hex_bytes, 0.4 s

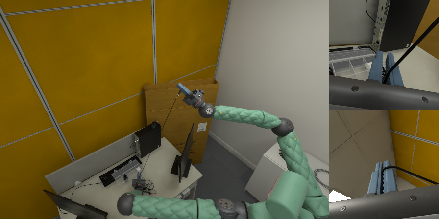R 84 524 854, -75 -62 25, -41 72 57, 2. L -225 1529 949, -8 9 99, 100 0 8, 8. Camera 1702, 0 63 78, 100 -1 0

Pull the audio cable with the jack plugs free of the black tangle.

82B79E841808802801FFF7F67FD8057EC7C8804EC1
